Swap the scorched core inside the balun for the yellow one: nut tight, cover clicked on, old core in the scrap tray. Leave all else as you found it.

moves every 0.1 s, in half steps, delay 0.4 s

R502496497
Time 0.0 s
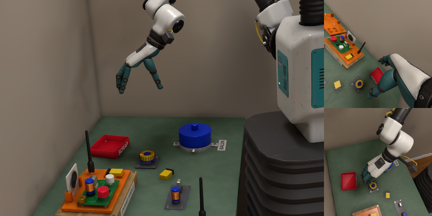C522 R475638635500600500401500489096t515488623i521606624m504606625r487607622l472604602e550539672

hold
Ri501500500r500489501l500498501
R501498498i502500500m501500500r500458494l502476507
Ri502500500m502500500r502437467l506446496
Rm502500500r503450448l507439468
Rl505462455
Rl501489465
Rl500500486
Rr500501495l501500495
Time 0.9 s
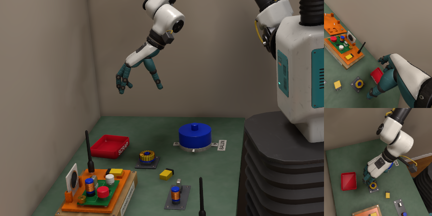C522 R475638635500600500401500489096t515488623i523605624m505606625r488562613l474576609e550539672

R504490498l501501497
R504476498l500501497e506484506
R504456498l500501499e506466506
R501442498e506452506
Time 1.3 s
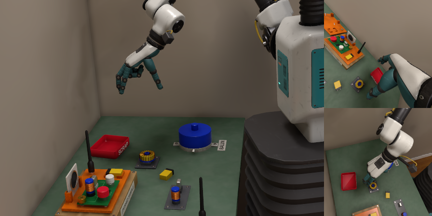C522 R475638635500600500401500489096t515488623i523606624m506606625r490539571l478538563e550539672

R501440498e506454509
R501448498e504458509
R501460498e499460506
R501478498e489468503
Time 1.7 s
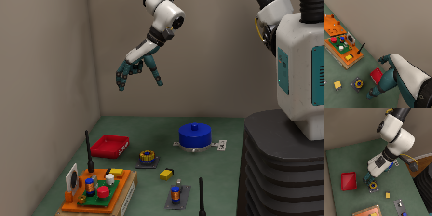C522 R475634635500600500401500489096t515488623i523606624m506606625r490540566l479539560e551536672

Re489484503
hold
hold
hold
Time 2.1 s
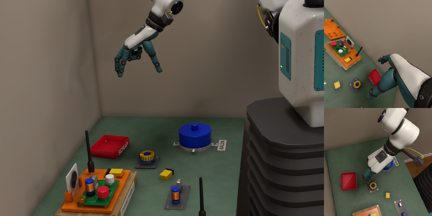C522 R475624635500600500401500489096t515488623i523606624m506606625r490540566l479539560e552527672

hold
B500501498
B499505489
B498512474
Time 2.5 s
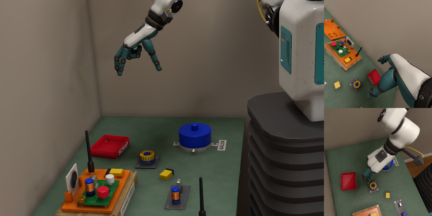C522 R475623635501600500401500489096t515488623i523606624m506606625r490540566l479539560e550524671

B497520456
B497527442
B497531434
B497533431
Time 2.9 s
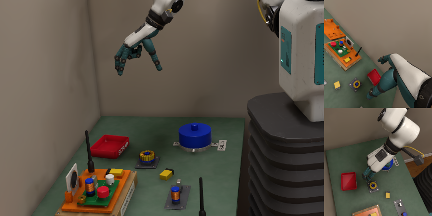C522 R476623636500600500401500490096t515488623i523606624m506606625r490540566l479539560e551524671

B497531434
B497526443
B498520457
B499512475
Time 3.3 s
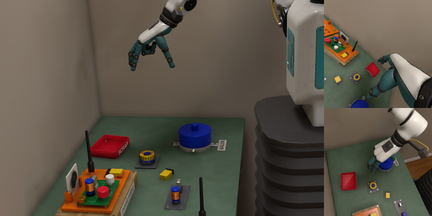C522 R487623643500600500400500505096t515488623i523606624m506606625r490540566l479539560e567523665

hold
hold
hold
hold
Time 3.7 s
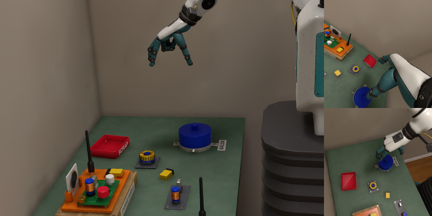C522 R500623648500600500402500521096t515488623i523606624m506606625r490540566l479539560e583525659

hold
hold
hold
hold
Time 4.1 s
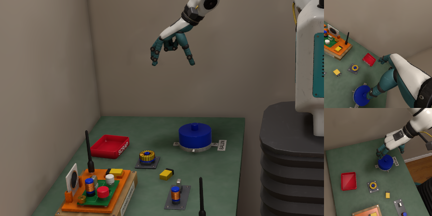C522 R501623650500600499403500523096t515488623i523606624m506606625r490540566l479539560e584525658

hold
hold
R500496496
R499496490496502502500
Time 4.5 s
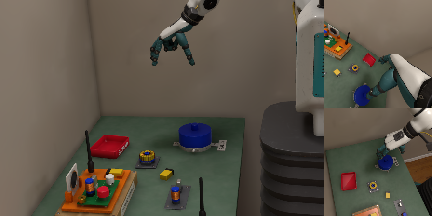C522 R501623649500600500403500523096t515488623i523606624m506606625r490540566l479539560e584524657

R500498486488506504500
R497498482481510507500
R495496478474514507500
R494492472468516510500
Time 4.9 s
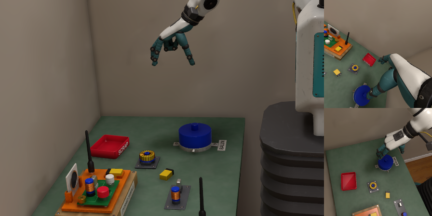C522 R501623649500600499403500523096t515488623i523606624m506606625r490540566l479539560e584524658

R491490469460520511500
R489486465454524514500
R487482461447528514500
R487476461441532515500
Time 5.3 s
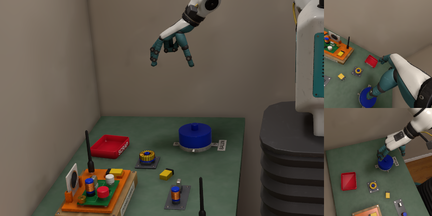C522 R500623646496599489404499528096t515488623i523606624m506606625r490540566l479539560e585526660

R484468462431534516500
R483460466426536517500
R483454471419538516500
R483446478413540514500
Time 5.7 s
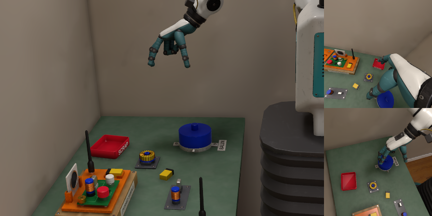C522 R497621638484591461410502543096t515488623i523606624m506606625r490540566l479539560e588531666

R484440488406542514500
R486436500400544513500
R489434514395542513500
R492434528391542512500
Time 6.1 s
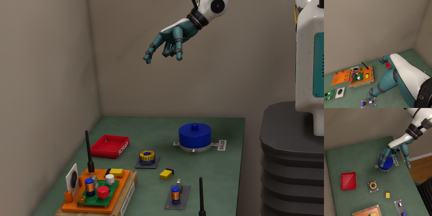C522 R493613631463561430421519558096t515488623i523606624m506606625r490540566l479539560e594540675

R497438543388540513500
R503444556384540512500
R508454566379538512500
R515468578376536514500
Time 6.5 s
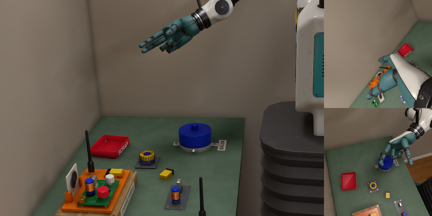C522 R489599631437506422435552556096t515488623i523606624m506606625r490540566l479539560e601555684

R521484584374534516500
R526502587373532518500
R530518587373532518500
R535534583372530519500
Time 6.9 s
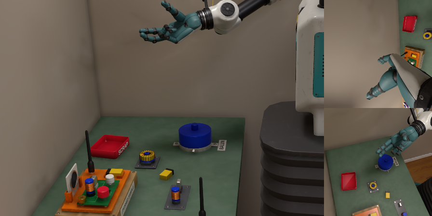C522 R489586643422452460441578520096t515488623i523606624m506606625r490540566l479539560e608573689

R538548575373530522500
R541562566376530524500
R542574554378530525500e522610462
R540582542383530526500e519614451
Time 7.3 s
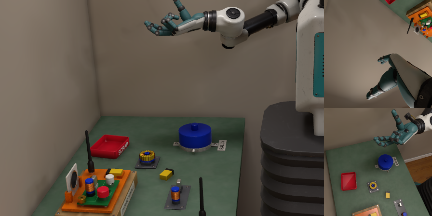C522 R494585663427438528432566470096t515488623i523606624m506606625r490540566l479539560e615594690

R539586529387530526500e513600449
R537588521393534525500e508594446
R534590517398536524500e502588444
R530590516403542520500e490582444
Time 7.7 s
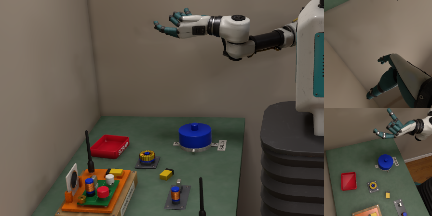C522 R503598679445476580416517448096t515488623i523606624m506606625r490540566l479539560e620616684

R524588515411544515500
R517586511418544510500
R510584504423542506500
R504578490431538501500
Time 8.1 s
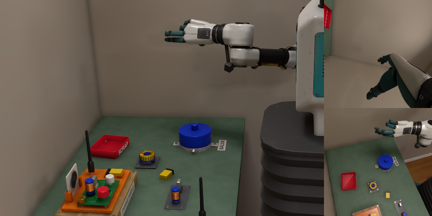C522 R512618685464533587408470473096t515488623i523606624m506606625r490540566l479539560e622635674

R499570478436532497500
R494562468444526496500
R493552462449522494500
R490544459455518493500
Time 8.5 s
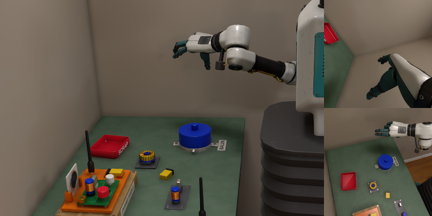C522 R517637687481575563411460521096t515488623i523606624m506606625r490540566l479539560e616648663

R490534459459514493500
R491526461467512493500
R492520464473508495500
R493514470479506496500
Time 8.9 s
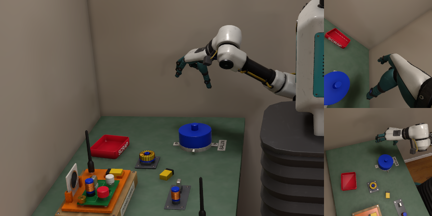C522 R517651681492595531417477551096t515488623i523606624m506606625r490540566l479539560e606657654

R493508477485504498500
R496502483490502496500
hold
hold
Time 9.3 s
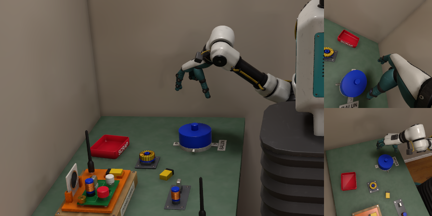C522 R516658673498600508421494561096t515488623i523606624m506606625r490540566l479539560e598660649

hold
hold
hold
R498496496
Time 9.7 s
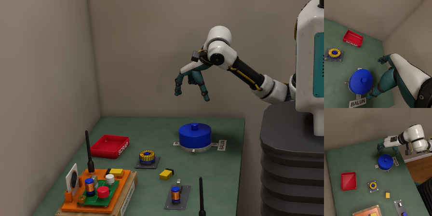C522 R515659670500600500422500563096t515488623i523606624m506606625r490540566l479539560e595661647

R499494494
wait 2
R499498497
hold
R499502497t500508501i500489501m500492500
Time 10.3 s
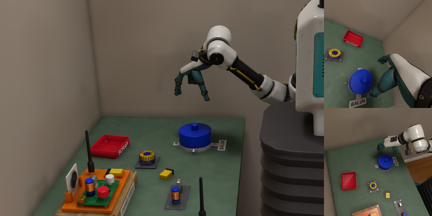C522 R515659669500600500422500563096t515488623i523606624m506606625r490540566l479539560e595661646

R499514497t500512501i500485501m500488500
R499532497t500513501i501487500m500488500
R499550497499500502500t500512500i501489500m500488500
R499560497t500513500i500488500m500488500
R499552497t500512500i500488500m500488500
R499534497t500512500i500488500m500488500
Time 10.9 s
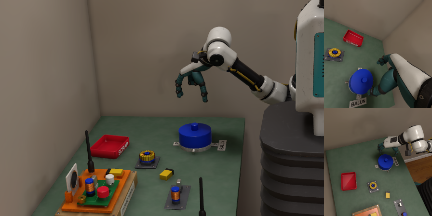C522 R515661669501600500422500563083t515497624i523593625m506597625r490540566l479539560e595662646

R499516497t500511500i500495500m500489500
R499504497t500503500i500496500m500495500
Rt500502500i500498500m500496500
Rm500499500
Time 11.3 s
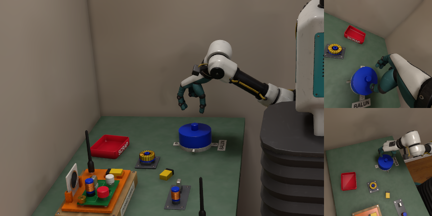C522 R515671669500600499422500563053t515512624i524578625m506582625r490540566l479539560e601664642

Rt501513498i499493499m500493498r500500498l500500498
Rt500502500i500499500m500499500r500500499l500500499
Ri500501500r500499500
Rr500500501l500500501
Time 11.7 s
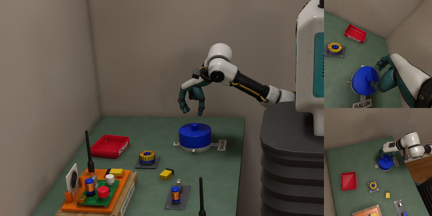C522 R515673669500600500422500563040t515519624i524573625m506574625r490540566l479539560e602664641

Rt500498500
hold
hold
R501508498
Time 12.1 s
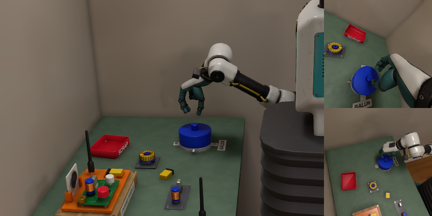C522 R515673669500600500422500563034t515522624i524571625m506572625r490540566l479539559e602664641

R504522498
R507538497
R505544496
R504544498
R501538498
R499530497
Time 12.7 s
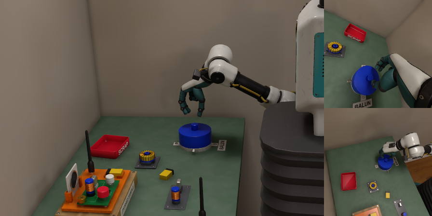C522 R515675669500600500422500563036t515521624i524572625m506572625r490540566l479539560e603665640

R499520497t500506500i500494500m500494500
R499510497t500512500i500488500m500488500
R499504497t500512500i500488500m500488500
Rt500503499i500498499m500498499
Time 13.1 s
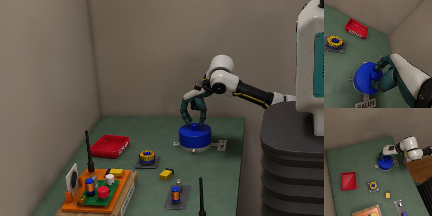C522 R516683669500600500422500563036t515521624i524572625m506572625r490540566l479539560e607666637

Rt501514495i499494497m500495496r500500498l500500498
Rt503528489i498487495m500488494r500500497
Rt504535483i497482493m499483492l501500497
Rt504534484m499484493r500500497
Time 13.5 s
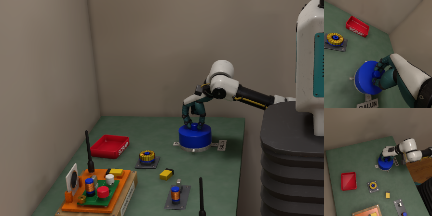C522 R516687669500600500422500563019t515529625i524563626m506562626r490540566l479539560e608666635

Rt504535484i497482493m499483492r500500497l501501497
Rr500500497
R498492499r500500497l500500498
R498486499r500500497l500500498
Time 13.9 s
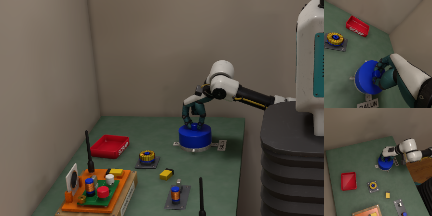C522 R516687669500600499422500563016t515532623i524562625m506562624r490540564l479539557e608666635

R498480499
R498472499502500501500r500501498l500501498
R498466499
R501476498
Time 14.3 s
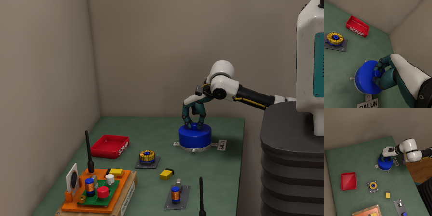C522 R516687669500600499422500563015t515532624i525562625m506562624r490540560l479540554e608666635

R499484497t505534483i495482493r499501499l500501499
R499490497
hold
Rr500501499
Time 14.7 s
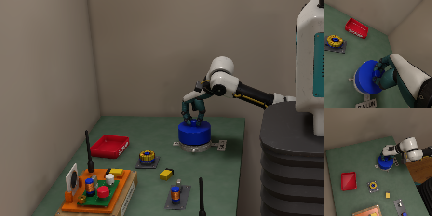C522 R516683669499600500422500563015t515532624i525562625m506562625r491541558l479541552e607666636

hold
hold
hold
Rt503533484i498480492
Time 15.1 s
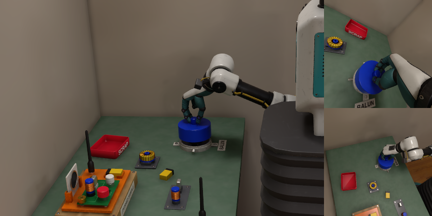C522 R516681669500600500422500563015t516533623i523563625m505562625r490542557l478542551e607666637

hold
hold
R499480497
R498460499
R490440508500504500500
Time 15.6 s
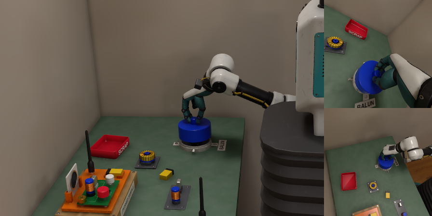C522 R516681669500600500422500563015t516533623i524563625m506562625r490542556l478542551e607666637

R479440522500508500500
R460468548500514500500
R442504570500518500500
R431530584501522498500
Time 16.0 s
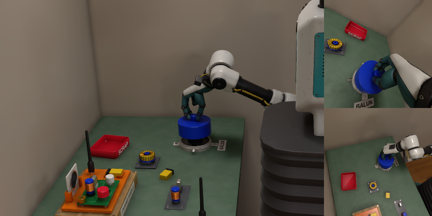C522 R516677669500600500422500563014t516533623i525562625m506562625r490542556l478542551e606665638

R429538588503524499500
R433542581502524501500
R442542570502520501500
R462548545502514501500
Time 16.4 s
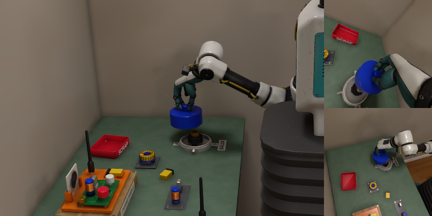C522 R508673680500600499429500570014t516533623i525562625m506562625r490542556l478542551e596662645

R483550520
R497544505
R501528498t501526489i496485494m500487494
R501512498t500509497i498495498m500495498
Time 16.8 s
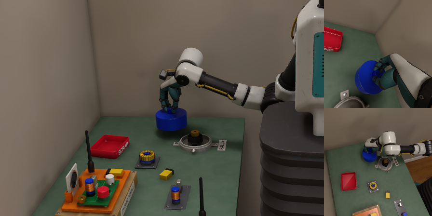C522 R495682695500600499440501580014t516533623i525562625m506562625r490542556l478542551e581659645

R501504498t500499500i500501500m500501500
Rt500498500i501503500m500503500
Rt501496500i501505500m500505500
Rt500490500i500510500m500511500r500500503l500500503
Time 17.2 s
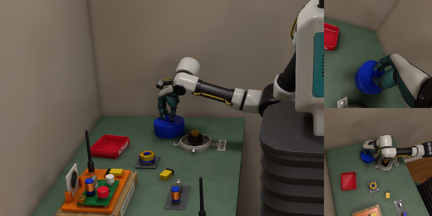C522 R494690697500600500441500581015t516532623i525562625m506562625r490542556l478542551e579660643

Ri499507500m500508500r500499504l500499503
Rt499495500m500504500r500500505l501498506
Ri499500500r500499504
R502496497r500500503l500500503
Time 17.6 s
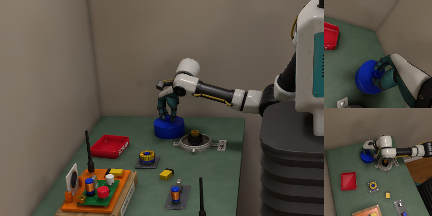C522 R494690697500600500441500581024t516528624i526567625m506566625r490542556l478542551e580660643

Rr500500502l500500502
Rr500500502
hold
Rl500500501
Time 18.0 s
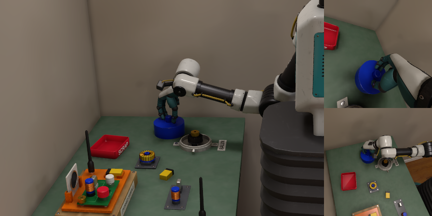C522 R494690697500600500441500581036t515521624i524572625m506572625r490541563l479540557e580660643

Rr500499501
hold
R501486498r500499501
R501472498
R503452495
R509436489l501499500
R524442470t500502500i499499500m500499500
R541466446t501510499i499496500m500496499r500500498l501500499
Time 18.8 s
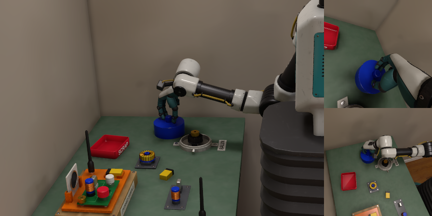C522 R494690697500600500441500581036t515521624i524572625m506572625r490540565l478540559e580660643

R560496422t500504500i500498500m500498500r499500500l500501500
R567514412t500498501i500501501m500501501r500500501l500500501
R567522412l500500501
R564524417i500502500
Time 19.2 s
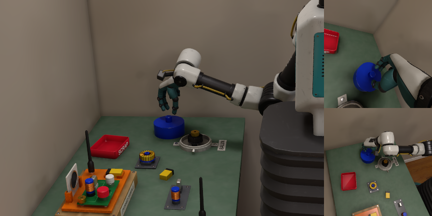C522 R496680695500600501441499581036t515522624i524572625m506572625r490540566l479539559e580659645

R551518433
R538512451
R521506471
R508502486
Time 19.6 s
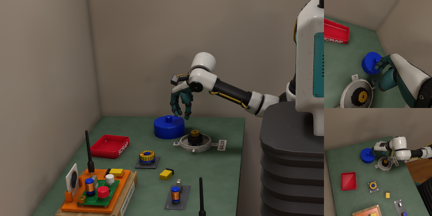C522 R508682680500600501441499581033t515523624i524571626m506571625r490540566l479539560e592666636

hold
hold
hold
hold
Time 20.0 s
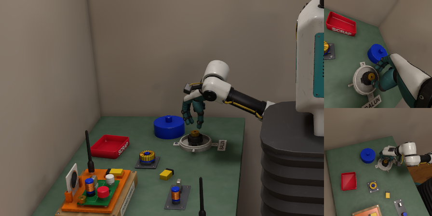C522 R516685669500600501441499581035t515522625i524572625m506572626r490540566l479539560e600669626

hold
R498498499
hold
hold
R499498497
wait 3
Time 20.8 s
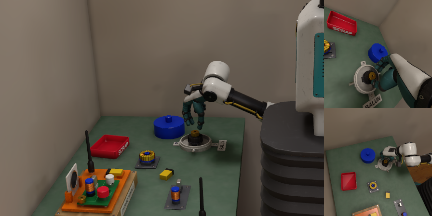C522 R516685669500600500441500581035t515522625i524572625m506572626r490540566l479539560e600669626

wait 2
R499512497
R499528497
R499534497
R501528498t500506500i500494500m500494500
R501518498i500488500m500489500
Rt500506500m500494500
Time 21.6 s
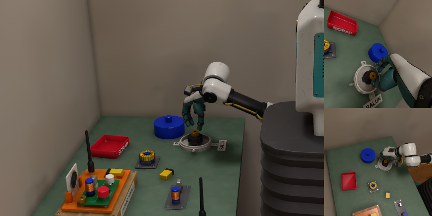C522 R516687669500600500441500581035t515522625i524572625m506572626r490540566l479539560e600669625

Rt500505500i500495500m500494500
Rt500507498m500497498
Rt501517494i498492497m500492496r500500497l500500498
Rt503527490i498487495m500488494
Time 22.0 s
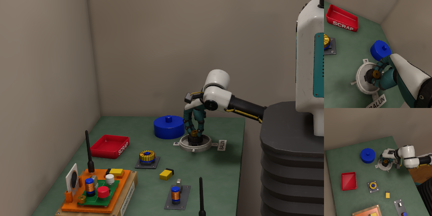C522 R516692669500600500441500581023t515527625i524565626m506564626r490540566l479539560e602670624

R499498497t502520493i498490496m500491496r500500497l501500497
R499498497500488500500r500500497
R499496497500464500500t502518495r500500497l501501497
R498496499500434500500r500500497
R500496500500412500500
